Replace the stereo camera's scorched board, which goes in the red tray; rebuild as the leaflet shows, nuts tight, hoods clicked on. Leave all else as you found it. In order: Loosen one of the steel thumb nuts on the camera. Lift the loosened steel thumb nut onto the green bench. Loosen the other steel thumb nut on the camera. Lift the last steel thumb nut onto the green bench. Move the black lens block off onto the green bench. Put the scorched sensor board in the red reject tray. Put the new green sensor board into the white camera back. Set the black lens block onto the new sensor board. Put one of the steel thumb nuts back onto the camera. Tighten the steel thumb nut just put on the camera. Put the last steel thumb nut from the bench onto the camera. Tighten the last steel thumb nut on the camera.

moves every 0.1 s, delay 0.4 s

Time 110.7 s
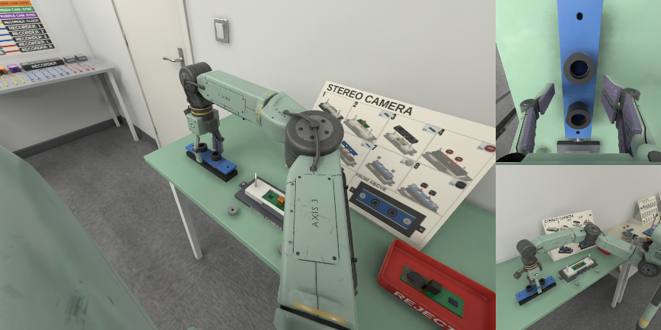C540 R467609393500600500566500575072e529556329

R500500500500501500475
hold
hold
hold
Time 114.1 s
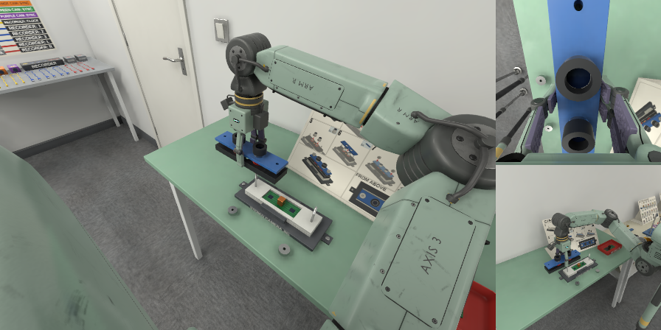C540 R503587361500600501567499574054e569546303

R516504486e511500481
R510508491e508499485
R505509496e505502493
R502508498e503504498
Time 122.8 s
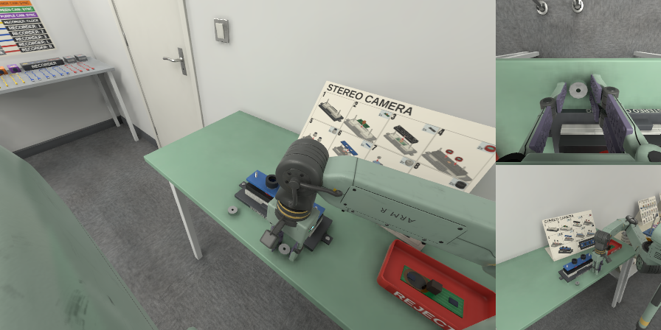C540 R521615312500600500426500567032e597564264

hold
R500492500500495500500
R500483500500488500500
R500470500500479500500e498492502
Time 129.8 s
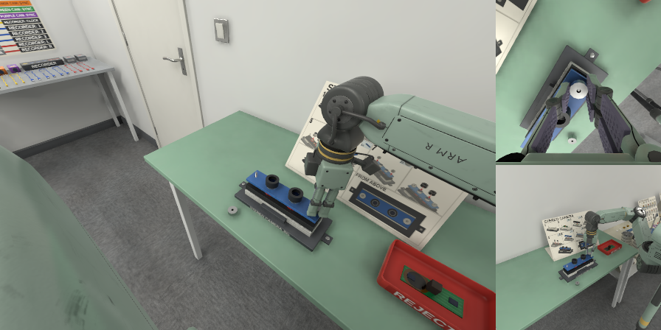C540 R540596328500600501465501406024e592543254

R500500500500500500500
hold
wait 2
R500500500499475500510
R500501499499450500508
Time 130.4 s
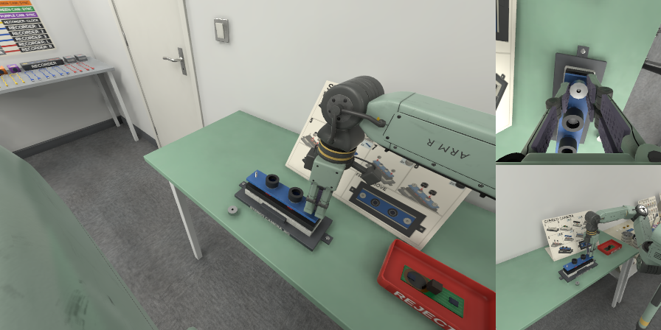C540 R541596328500600500446501416024e591542254

R499501499500441500500e512533513
R500500500500440500500
R500500501500440500500e504515507
R500500500500441500500e501505502
R500500499500440500500e500502501
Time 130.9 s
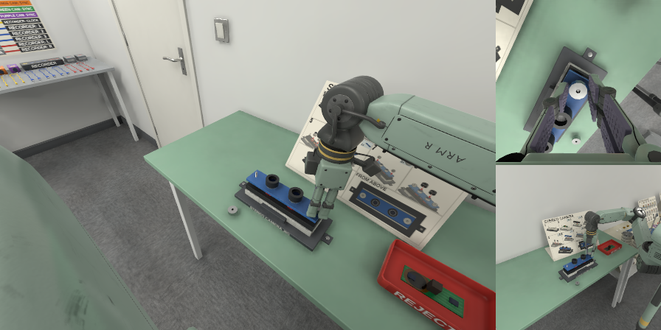C540 R540596328500600500502500400033e595551257

R500500500500441500500e499497500
R500500500500441500500e499496499
R500500500500440500500e500501501
R500500500500441500500e500502501
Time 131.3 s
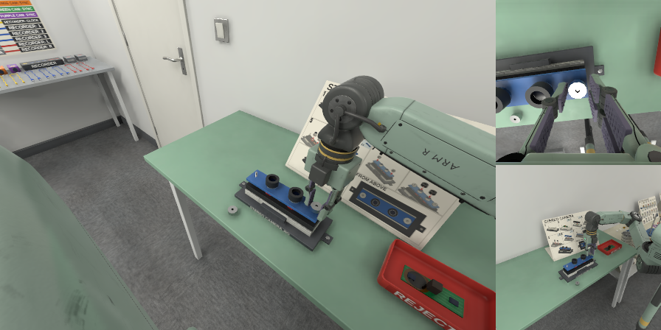C540 R540596328500600500580500440033e596555260

R500500500500441500500e499500501
R500500500500440500500e500500500
R500500500500440500500e499496499
R500500500500441500500e500501501
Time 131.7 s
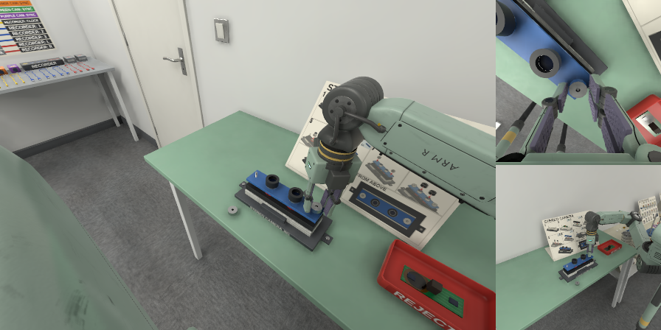C540 R540597328500600500597500524033e596555260

R500500500500441500500e500502501
R500500500500441500500e499497499
R500500500500441500500e500498499
R500500500500440500500e500501501
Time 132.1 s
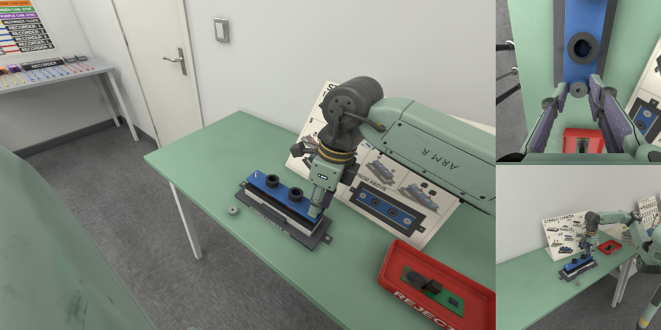C540 R540597328500600500551500586033e596555259

R500500500500439500500e500501501
R500500500500440500500e500502501
R500500500500439500500e500499499
R500500500500441500500e500501501
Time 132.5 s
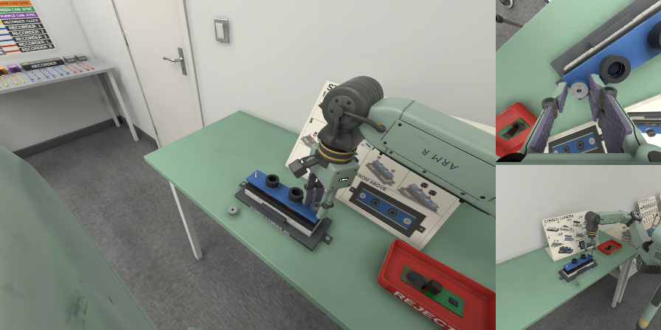C540 R540597328500600500465500594033e596555259

R500500500500449500489e500499500
R500500500500489500500
R500500500500534500500
R500500500500556500500e490470487
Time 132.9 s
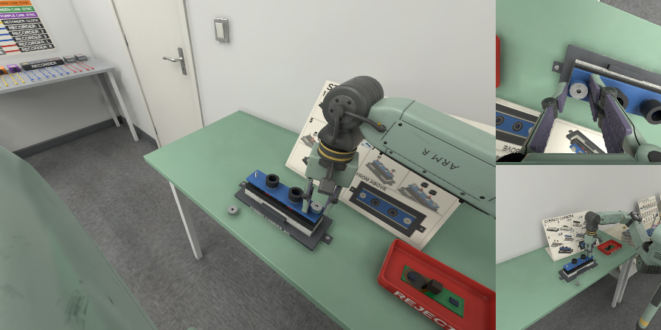C540 R540596328500600500405500532033e596555259

R500500499500561500500e493480491
R500500499500560500500e498494497
R500500499500561500500e499497499
R500500500500560500500e500500500
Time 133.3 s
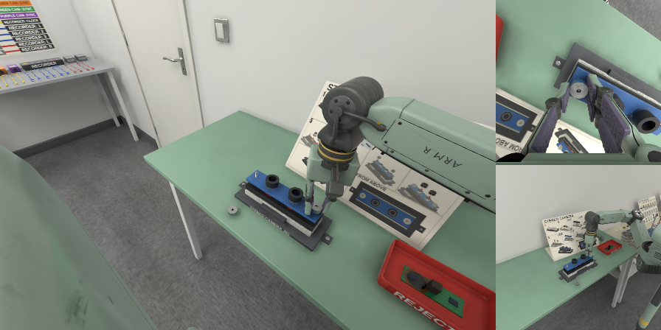C540 R540597328500600500411500546025e594548256

R500500500500560500500e501503501
R500500500500560500500e500499499
R500500500500560500500e499498499
R501500500500561500500e501502500
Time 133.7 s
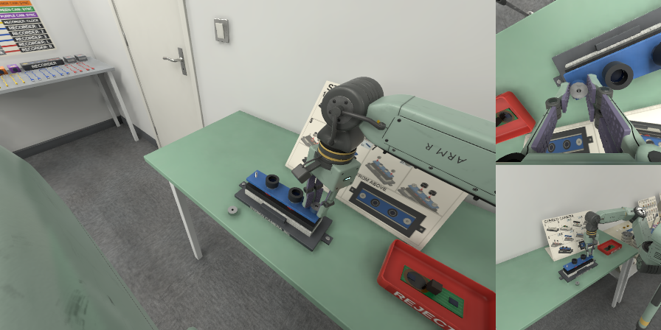C540 R541597328500600500480500598025e593546255

R501500500500561500500e500500500
R501500500500559500500e499498499
R501500500500560500500e501502500
R501500500500559500500e501501500
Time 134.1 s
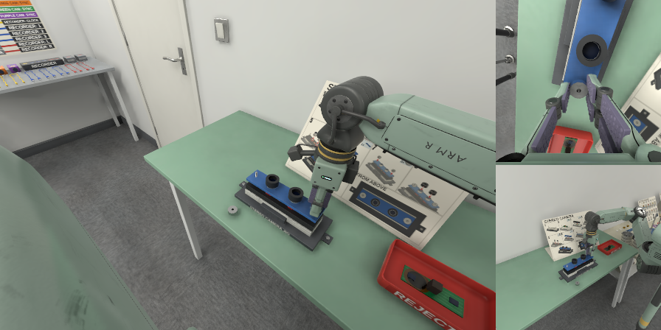C540 R540596328500600500565500576025e593546256

R501500500500560500500e499497499
R501500500500560500500e500500499
R501500499500561500500e502506502
R501500499500560500500e500500499
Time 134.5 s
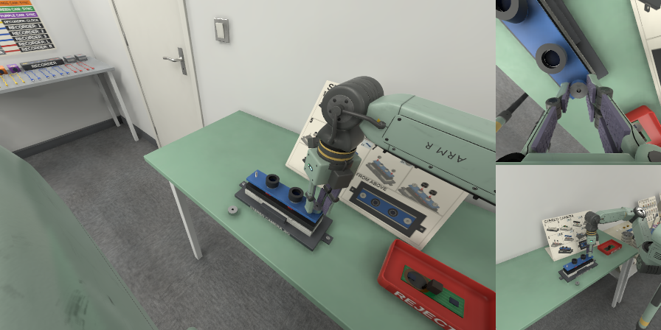C540 R540597328500600500600500509025e593546255

R501500499500561500500e499498499
R501500499500561500500e501503501
R501500499500560500500e500501500
R501500499500560500500e498496498
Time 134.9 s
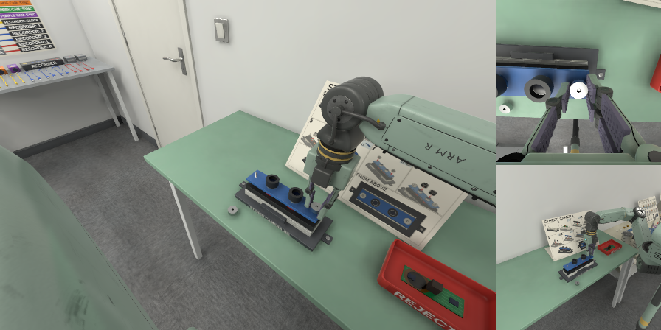C540 R540597328500600500561500421025e593546255

R501500499500557500500
R501500499500535500500e495487494
R501500499500513499500
hold
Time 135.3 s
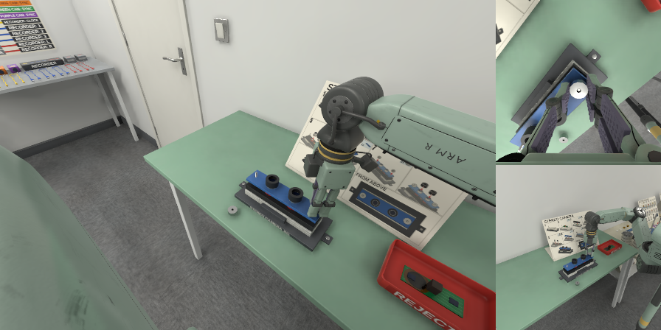C540 R540597328500600500487500401025e593546256

hold
R500500499499475500510
R500500499499450500507e510526511
R500500499500440500500
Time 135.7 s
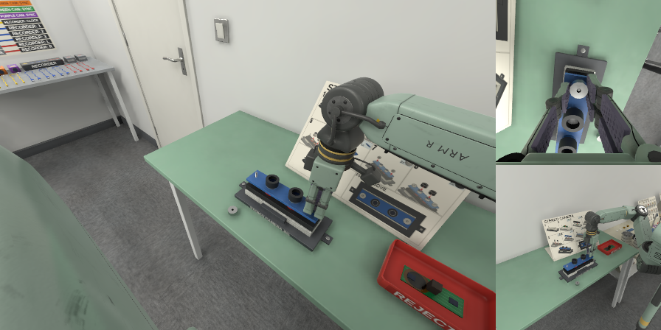C540 R540597328500600501446500416025e592542254

R500500500500440500500
R500500500500440499500e504515508
R500500500500440499500e501503502
R500500500500439500500e501503501
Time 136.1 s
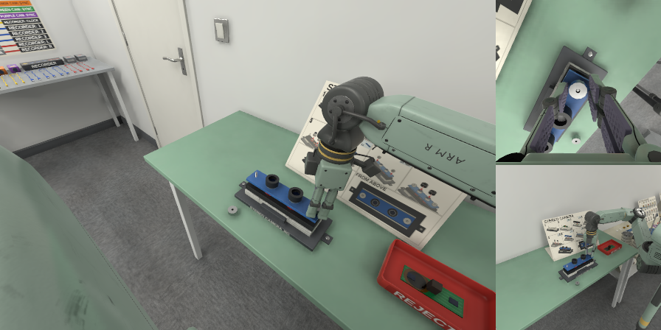C540 R540597328500600500490500400032e594547256

R500500500500441500500e500501500
R500500500500441500500e500498498
R500500500500441500500e500500500
R500500500500441500500e499498500
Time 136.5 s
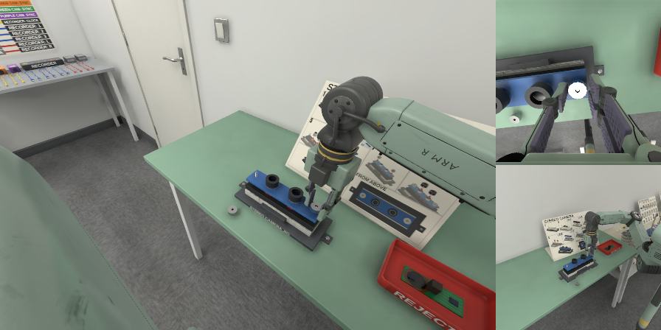C540 R540597328500600500572500431032e596555259

R500500500500440500500e500501501
R500500500500440500500e500501501
R500500500500439500500e499498500
R500500500500440500500e500502501
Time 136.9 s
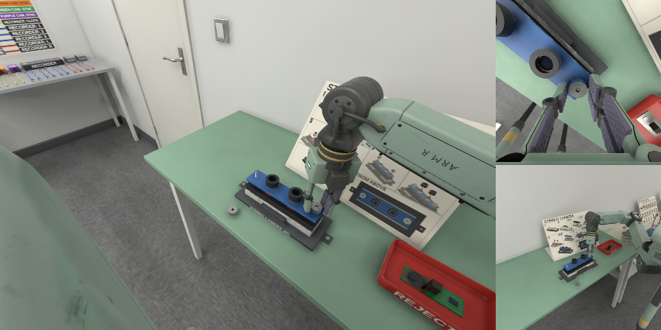C540 R540597328500600500599500513032e596555260

R500500500500440500500e500502501
R500500500500440500500e499498500
R500500500500439500500e500498499
R500500500500441500500e500500500
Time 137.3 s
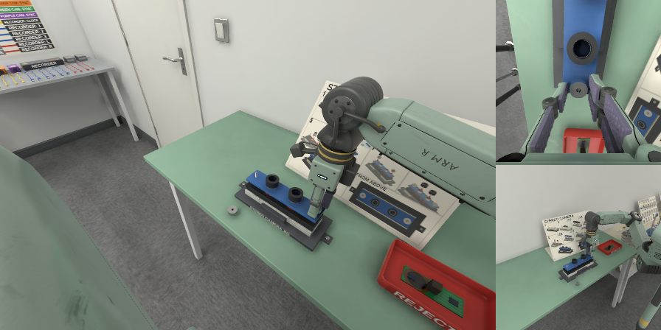C540 R540597328500600500552500586032e596555259

R500500500500441500500e500500500
R500500500500440500500e500501501
R500500500500439499500e500499500
R500500500500440499500e499496499
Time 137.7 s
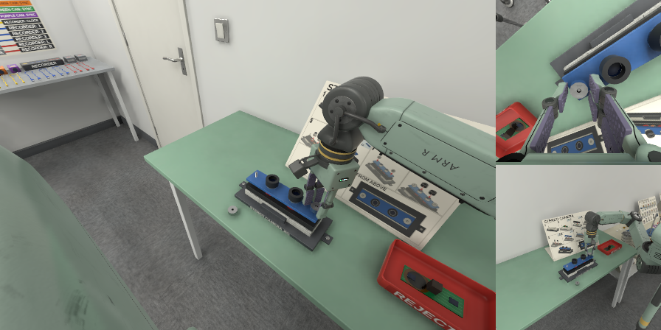C540 R540597328500600500465500594032e596555259

R500500500500448500490e500499499
R500500500500489500500
R501500500500534500500
R500500500500555500500
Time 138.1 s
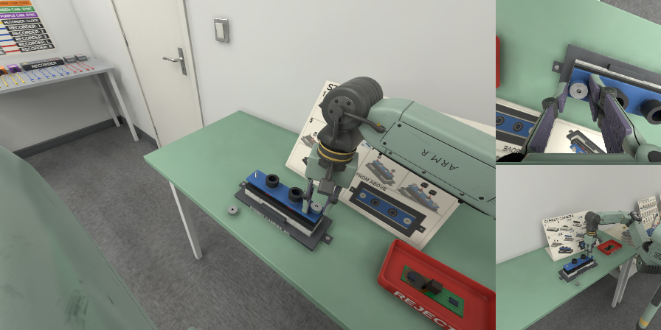C540 R540597328500600500405500532032e596555260

R500500500500561500500e494482492
R501500500500561500500e497492496
R501500500500559500500e499496497
R501500500500560500500e500499499
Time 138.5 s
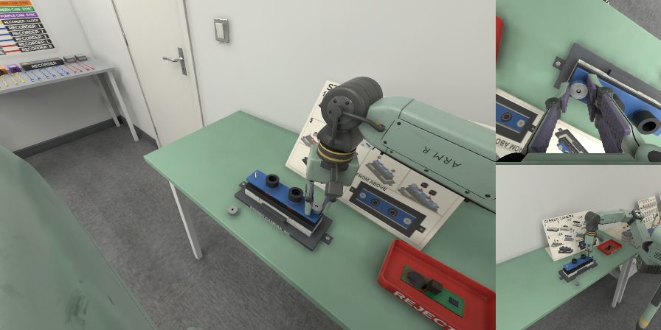C540 R540597328500600500406500535025e595551258

R501500500500560500500e502503500
R501500500500560500500e500500499
R501500500500559500500e500499499
R501500499500560499500e501502500
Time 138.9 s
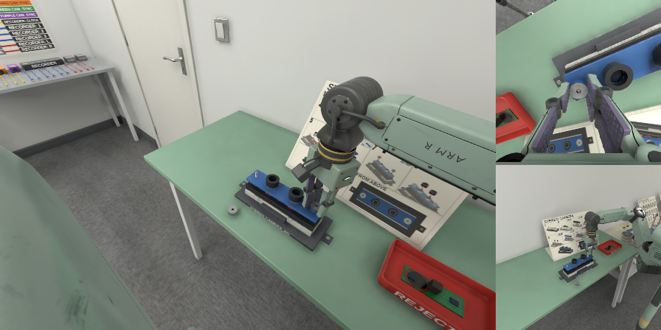C540 R540597328500600500469500595025e593546256

R501500499500561499500e500501500
R501500499500559500500e500499498
R501500499500560500500e501501500
R501500499500561500500e501502500
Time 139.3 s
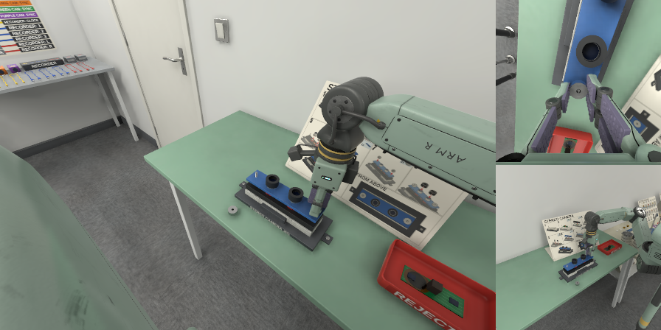C540 R540597328499600500556500583025e593546256

R501500499500560500500e499499499
R501500499500559500500e499499500
R501500499499560500500e500501501
R501500499499559500500e499498500
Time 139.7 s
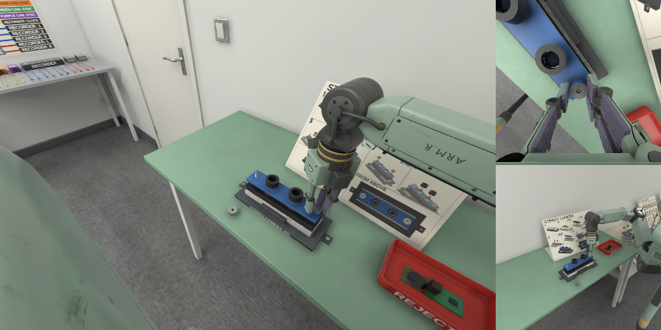C540 R540597328500600500600500508025e593547256

R500500499500560500500e500500500
R500500499500559500500e501503501
R500500499500560500500e498496499
R500500499500561500500e498496499
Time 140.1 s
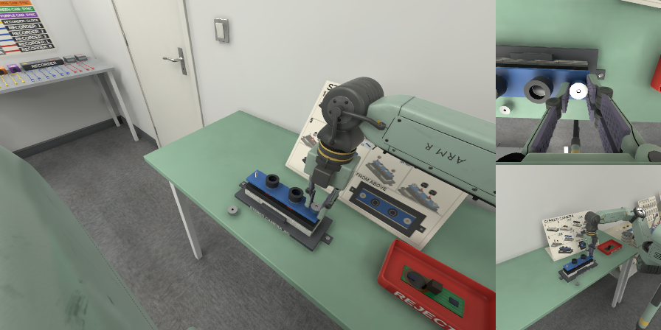C540 R540597328500600500568500427025e593546255

R500500499500555500500e497492497
R500500499499535500500
R500500499499512500500
hold
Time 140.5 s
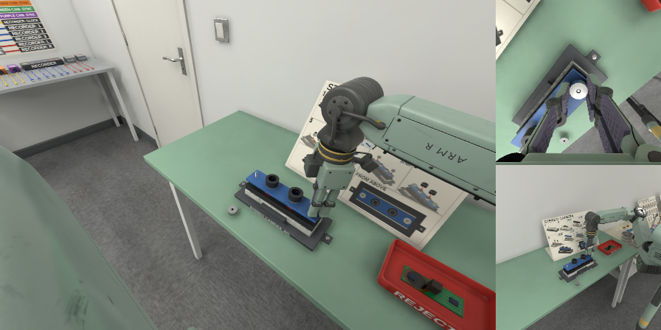C540 R540597328500600501486501401025e593546255

hold
R500500499500474500507
R500500499500449500500e510528511
R499500500500441500500
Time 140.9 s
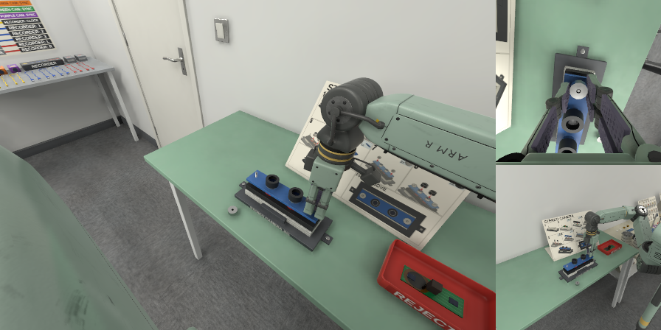C540 R541597328500600500446500416025e592543254

R500500501499439500500
R500500500499440500500e504515508
R500500500500439500500e501503501
R500500500500441500500e500499500
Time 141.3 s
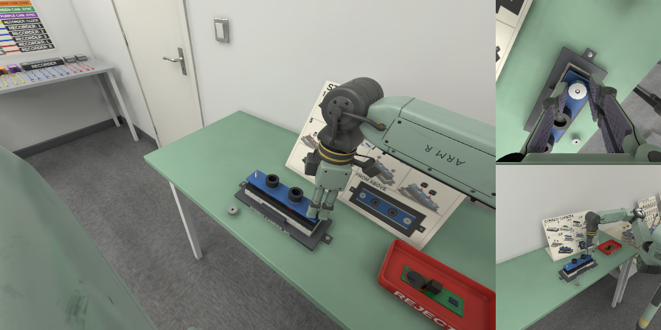C540 R540597328500600500502500400032e595551258

R500500500500441500500e499498500
R500500500500440500500e500500500
R500500500500439500500e501502500
R500500500500440500500e500499499
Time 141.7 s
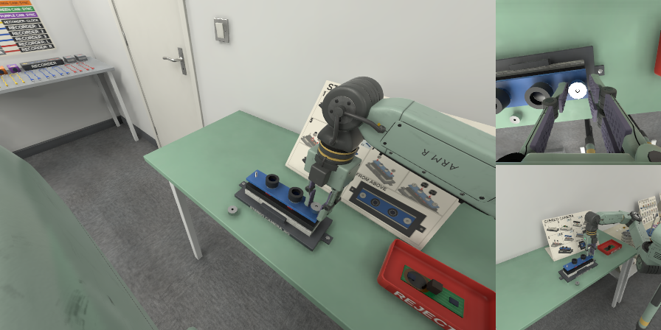C540 R541597328500600500572500431032e596555260

R500500500500441500500e500501501
R500500500500441500500e501503501
R500500500500440500500e499498499
R500500500500441500500e499496498
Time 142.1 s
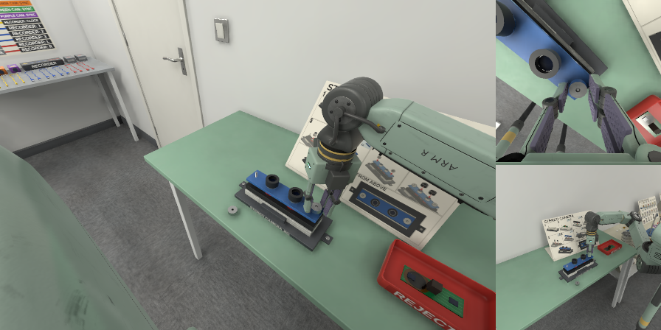C540 R540597328500600500599500514032e596555260

R500500500500441500500e500501501
R500500500500439500500e500501501
R500500500500439500500e500500500
R500500500500440500500e500500500
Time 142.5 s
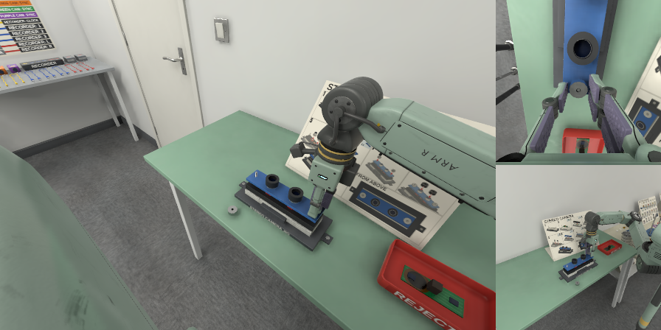C540 R540597328500600500552500585032e596555260

R500500500500440500500e499497499
R500500500500440500500e500501501
R500500500500439500500e500501501
R500500500500440500500e499497499
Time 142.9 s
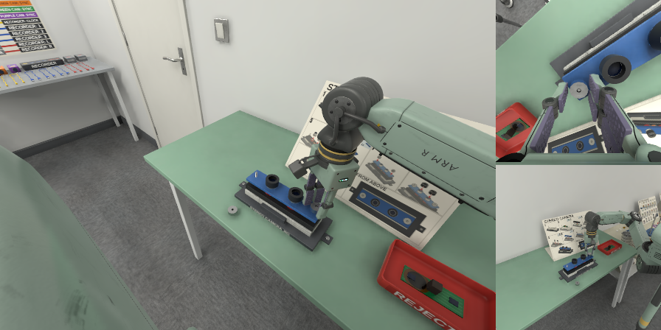C540 R540597328500600500455500589032e596556260

R500500500500448499490e500499500
R500500500500491500500
R500500500500534500500e494480491
R500500500500556500500
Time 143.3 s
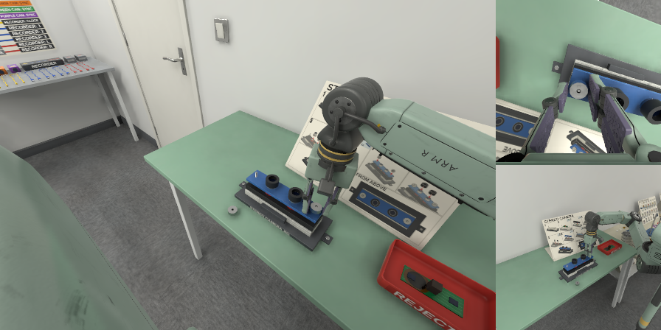C540 R540597328500600500405500531032e596556260

R500500499500560500500e494483492
R500500500500560500500e498494498
R500500500500559500500e499497499
R500500500500559500500e500500500
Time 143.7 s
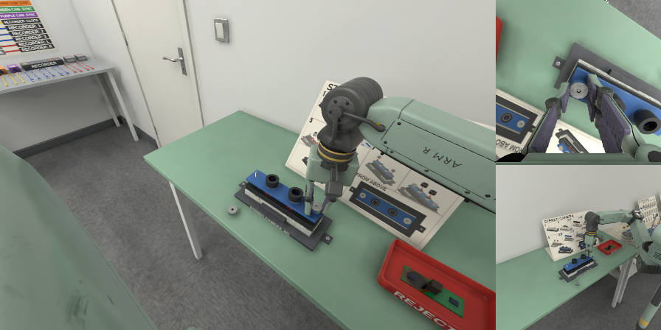C540 R540597328500600500407500536025e595551258

R500500500500560500500e501502501
R500500500500560500500e500499499
R500500500500560500500e500499499
R501500500500561500500e501502500
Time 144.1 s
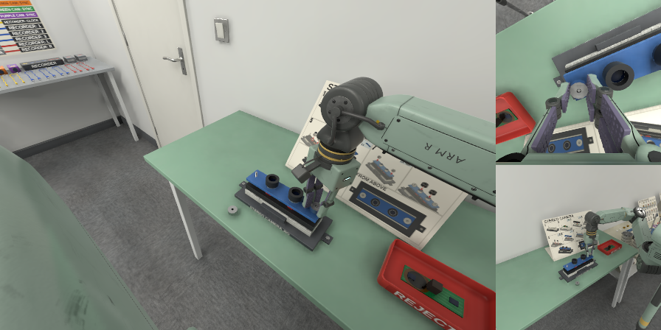C540 R540597328500600500469500595025e593546256

R501500500500559500500e501501500
R501500500500559500500e500499499
R501500500500561499500e501502500
R501500500500561499500e501502500
